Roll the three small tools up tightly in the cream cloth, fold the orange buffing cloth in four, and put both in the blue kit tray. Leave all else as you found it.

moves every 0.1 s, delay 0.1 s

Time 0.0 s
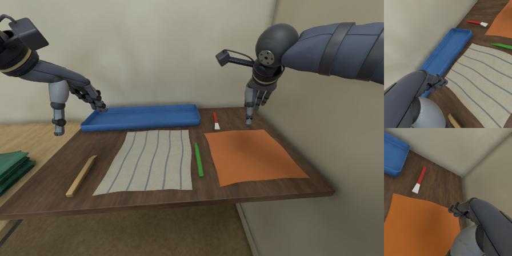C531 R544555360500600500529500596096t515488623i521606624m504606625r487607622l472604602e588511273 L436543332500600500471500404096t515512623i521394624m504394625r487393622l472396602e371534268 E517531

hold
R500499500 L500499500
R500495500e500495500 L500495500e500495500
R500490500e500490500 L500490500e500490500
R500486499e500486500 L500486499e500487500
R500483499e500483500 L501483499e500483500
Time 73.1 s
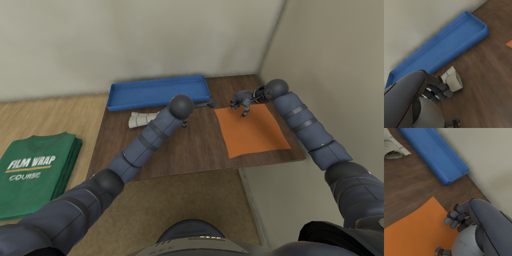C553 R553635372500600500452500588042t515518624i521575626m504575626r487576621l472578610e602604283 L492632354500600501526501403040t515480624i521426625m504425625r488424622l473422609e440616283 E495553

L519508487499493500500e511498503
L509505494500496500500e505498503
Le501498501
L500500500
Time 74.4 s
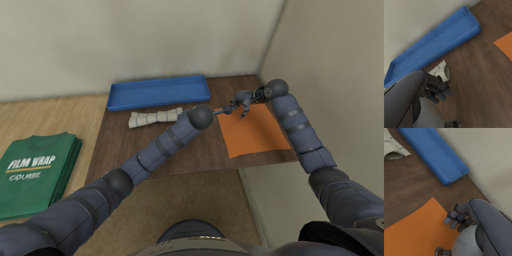C553 R553634372500600500452500588042t515518624i521575626m504575626r487576621l472578610e593612282 L501635348500600500535500406042t515482624i521425625m504425625r488424622l473422609e446615283 E495553

Re465516499
Re463514500
Re469510501
R500500500
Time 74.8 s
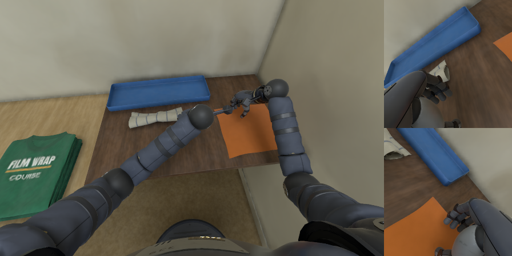C553 R553635372500600500452500588042t515518624i521575626m504575626r487576621l472578610e577619281 L501635348500600500535500406042t515482624i521425625m504425625r488424622l473422609e446615283 E495553

hold
hold
hold
hold
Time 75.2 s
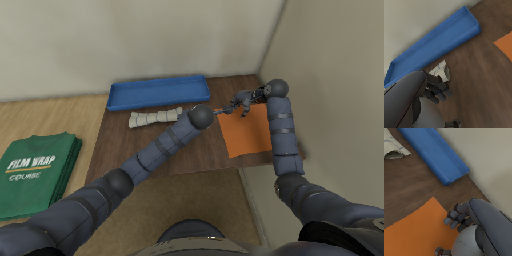C553 R553635372500600500452500588042t515518624i521575626m504575626r487576621l472578610e574620282 L501635348500600500535500406042t515482624i521425625m504425625r488424622l473422609e446615283 E495553

B502500496
B507500482
R501501500 B513500464
L502501501 B519499449
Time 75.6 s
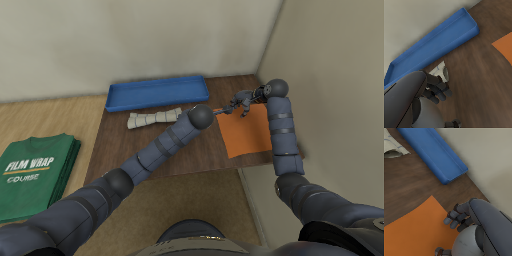C553 R553634372500600500452500588042t515518624i521575626m504575626r487576621l472578610e574620282 L501634349500600500535500406042t515482624i521425625m504425625r488424622l473422609e446615284 E495553

R503502501 B522499441
L502500501 B523499441
B520499447
B515499459
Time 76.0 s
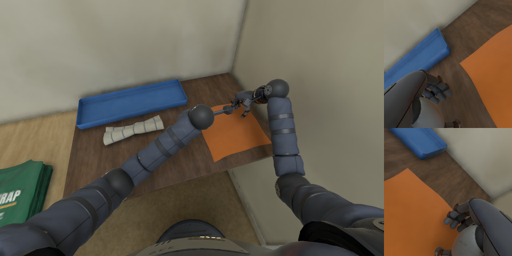C554 R554635372500600500452500588042t515518624i521575626m504575626r487576621l472578610e574620281 L501635348500600500535500406042t515482624i521425625m504425625r488424622l473422609e446615283 E495553

B509500477
R498498499
L497500499
hold
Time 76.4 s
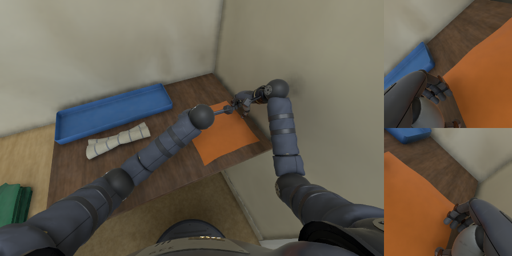C553 R553635372500600500452500588042t515518624i521575626m504575626r487576621l472578610e574620281 L501635348500600500535500406042t515482624i521425625m504425625r488424622l473422609e446615283 E495553

hold
L501500500
hold
hold
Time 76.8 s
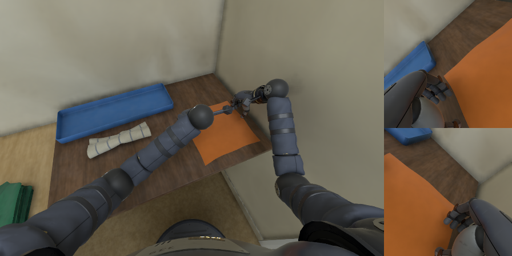C553 R553635372500600500452500588042t515518624i521575626m504575626r487576621l472578610e574620282 L501635348500600500535500406042t515482624i521425625m504425625r488424622l473422609e446615283 E495553

hold
R504509501t500501500i500499500m500499500r500499500l500499500 L504509502t500498500i500501500r500501500l500502500e498498503
R509519504500501500500 L509519504500501500500t500493500i500503500m500502500e498496505
R510525505 L510525505t500498500i500501500m500501500e498496504
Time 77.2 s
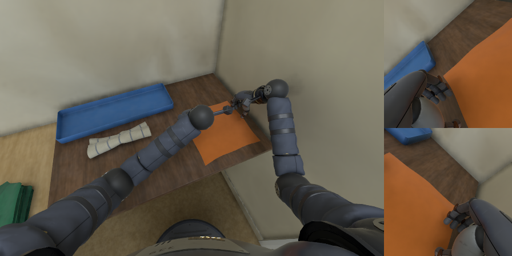C553 R554636373500600500452500588042t515518624i521575626m504575626r487576621l472578610e574620281 L502636349500600500535500406041t515481624i521425625m504425625r488424622l473422609e446615284 E495553

R508526504500501500500 L508526504500501500500t500501500e497495505
R504522501 L504521502e496498503
R500515499 L501514501t500502500
R499507499 L500508499
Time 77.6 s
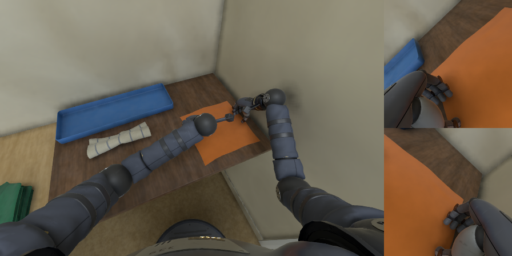C553 R557647374500600499454500589041t515519624i521575625m504574626r487575621l472577610e574622279 L505647350500600500533500406039t515480624i521426625m504426625r488425622l473423609e444613286 E495553

R500503500
hold
hold
Rt500504500i500495500m500496500r500496500l500497500 Lt500497500i500504500m500503500r500505500l500504500
Rm500495500r500495500l500496500 Lt500496500i500505500m500504500
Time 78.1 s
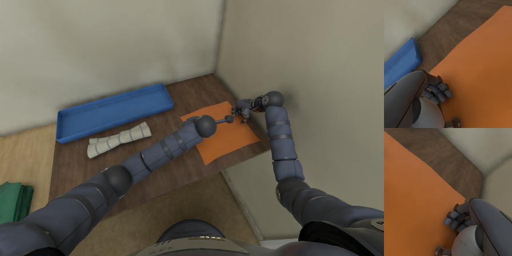C553 R557648374500600500454500589040t515519624i521574625m504574625r487575621l472577610e574622279 L505648351500600501533501406039t515480624i521426625m504426625r488425622l473423609e445614286 E495553

Rt500504500i500495500m500495500r500495500 Lm500504500r500505500l500504500
Rt500504500i500494500m500495500r500495500l500496500 Lt500497500i500505500m500504500r500505500l500504500
Rt500504500i500494500m500495500r500495500l500496500 Lt500497500i500505500m500504500r500505500l500504500
Rt500504500i500494500m500495500r500495500l500496500 Li500505500m500504500r500506500l500505500
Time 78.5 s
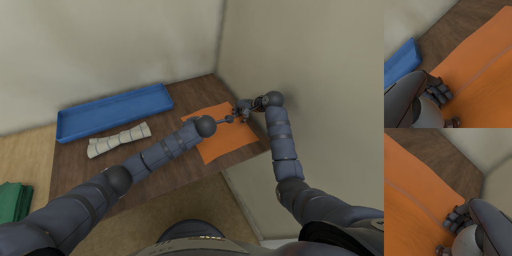C553 R557648374500600500454500589031t515522624i521568626m504568625r487569621l472573610e574622279 L505648351500600501533501406031t515477624i521431625m504431625r488431622l473428609e445614286 E495553

Rt500504500i500494500m500495500r500495500l500495500 Lt500496500i500505500m500504500r500506500l500505500
Rt500505500i500494500m500495500r500495500l500495500 Li500505500m500504500r500506500l500505500
Rt500505500i500494500m500495500r500495500l500494500 Lt500496500i500505500m500504500r500506500l500505500
Rt500505500i500494500m500495500r500495500l500494500 Lt500496500i500505500m500504500r500506500l500505500
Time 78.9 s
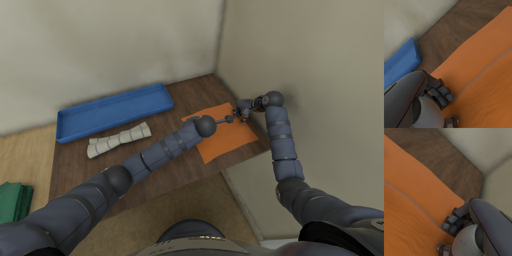C553 R557648374500600500454500589020t515527624i521561626m504562625r487562621l472566610e574622279 L505648351500600501533501406023t515474624i521436626m504436625r488439622l473435609e445614286 E495553

Rt500505500i500494500m500495500r500495500l500494500 L499503500t500496500i500506500m500504500r500506500l500505500
Rt500505500i500493500m500495500r500495500l500494500 Lt500495500i500506499m500504500r500506500l500505500
Rt500506500i500493499m500495500r500495500l501494500 Lt500495500i500506499m500504500r500506500l500505500
Rt500506500i500493498m500495500r500495500l501494500 Lt500495500i500506500m500504501r500506500l500505500
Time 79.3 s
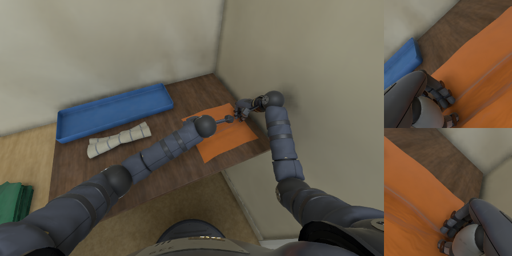C553 R557648374500600500454500589009t515531625i521555626m504556625r487557622l472560610e574622279 L505648351500600501533501406015t515471624i521441626m504440625r488445622l473440609e445614286 E495553

Rt500507499i500494498m500494499r500495500l500494499 Lt500494500m500504500r500505499l500505500
Rt500503499m500494499r500495500l500494499 Lt500494500i500505500m500505500l500505500
Rt501509498m500498499r500496500 Lt500494500i500506499m500505500l500505500
Rt502520494i499492497m501496498 Lt500493499i500506498m500505500
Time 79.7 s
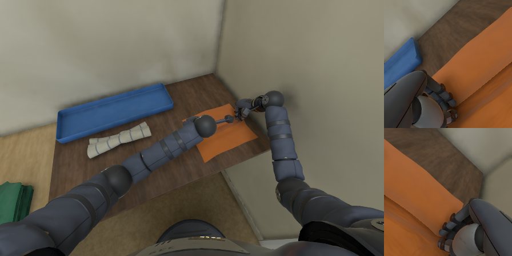C553 R557648374500600500454500589002t515533625i522550625m504551626r487550622l472551609e574622279 L505648351500600501533501406003t515465625i522447626m504446625r487453621l473447610e445614286 E495553

Rt503529489i498487494m501494496 Lt500497499m500506500
Rt503529488i498485494m501493496 Lt500492498m500502499
Lt501482494i498509497m500503498
Rt504525489 Lt503472489i498513494m501505496
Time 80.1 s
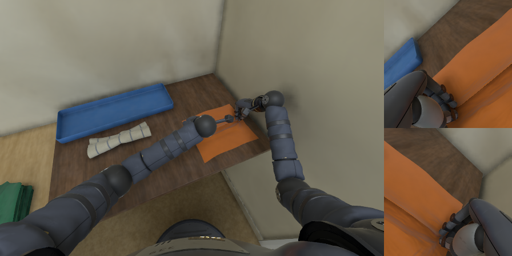C553 R557648374500600500454500589000t514539624i520551626m504550625r487547622l472549609e574622279 L505648351500600501533501406001t515465625i522450625m504450626r487453621l473451609e445614286 E495553

Ri503483493 Lt503470487i498515493m501507496
Rm500493497
hold
hold
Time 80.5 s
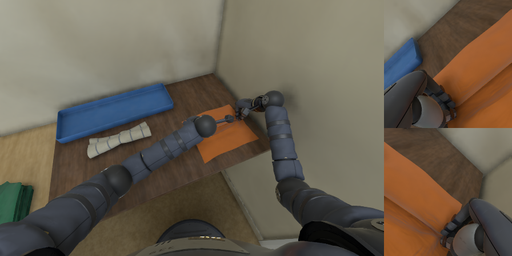C553 R557648374500600500454500589000t513539624i518552626m504550625r487547622l472549609e574622279 L505648351500600501533501406000t513463625i517449625m505450625r487453621l473451609e445614286 E495553

hold
R500492499500500500500 L498492499498500500500
R499480497 L497480498497500500500
R495469493502500501500 L492470494497500499500t505472488
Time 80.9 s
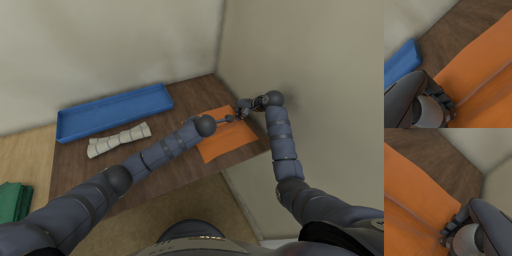C553 R557647374500600500454500589000t514539624i519552626m503549625r487547622l472549609e574622279 L505646350500600500533500406000t513463625i517449625m505450625r487453621l473451609e445613286 E495553

R489464487 L487465488496500498500
R484464481502500501500 L481465483495500499500
R480466478502501501500 L479467480495501499500e483494505
R480468477502501501500 L478469480495501498500e476488509
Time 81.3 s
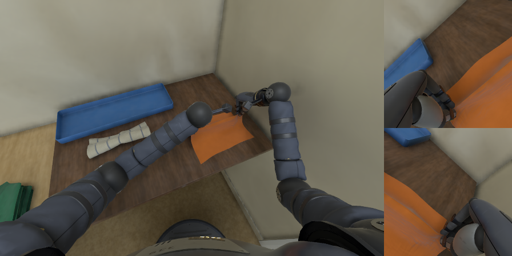C553 R553634370499600503454497589000t514539624i519552626m503549625r487547622l472549609e574622278 L501634346503600495533494406000t513462625i517449625m505450625r487453621l473451609e441612287 E495553

R480469477502500501500 L479469480495500498500e461467524
R480469477502500501500 L479470480495500499500e451447533
R480471478502500501500 L478472480494500499500e455446527
R483476481502500501500e499500503 L481477482494500499500e468460515
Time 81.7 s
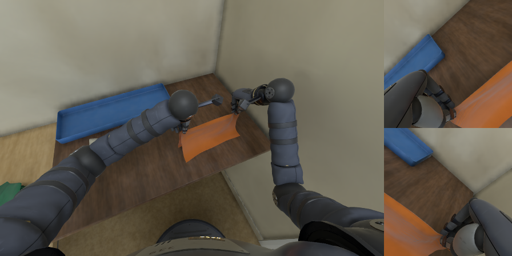C553 R543619359497600507455493589000t514539624i519552626m503549625r487547622l472549609e571624277 L491619336505599488532487406000t513462625i517449625m505450625r487453621l473451609e425599296 E495553

R488482485502500501500e508497502 L486484486494500499500e479474507
R495490492e508497501 L493491493496500499500e489487502
R500496497 Le496497500
hold
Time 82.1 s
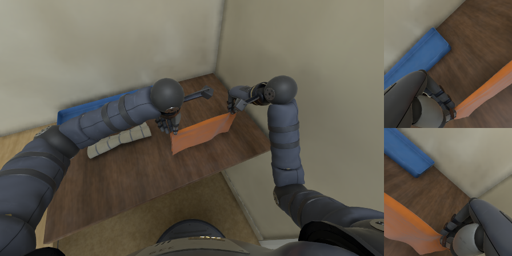C553 R538611352496599510455489589000t514539624i519552626m503549625r487547622l472549609e573623277 L485611330507598481532480407000t513462625i517449625m505450625r487453621l473451609e415586301 E495553

hold
hold
hold
hold
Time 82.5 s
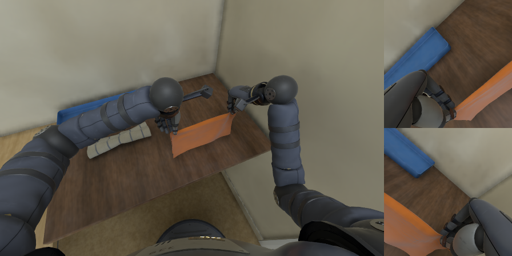C553 R538611352495599509455490589000t514539624i519552626m503549625r487547622l472549609e573623277 L485611330507598481532480407000t513462625i517449625m505450625r487453621l473451609e415586300 E495553

R497507509498500499500 L497508508e493494500
R493515518495500498500 L493516517499500500500e487489500
R490517525495500497500 L489518525e485484501
R488516529495500497500 L487517528499500499500e488487500
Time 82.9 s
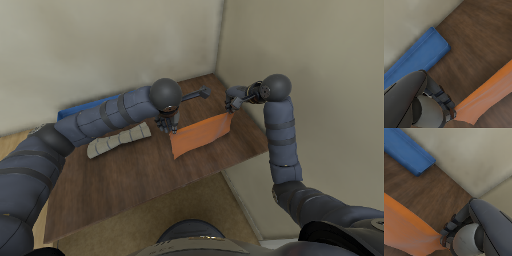C553 R536614356497600506455494589000t514539624i519552626m503549625r487547622l472549609e571622280 L483614333507598480532479408000t513462625i517449625m505450625r487453621l473451609e412584301 E495553

R488516529495500497500e493488520 L487517529e492495498
R488517528495500497500e501486521 L488519528
R490519527495500497500e499486520 L489520526500500500500
R490521527495500497500e493487518 L489522526499500500500
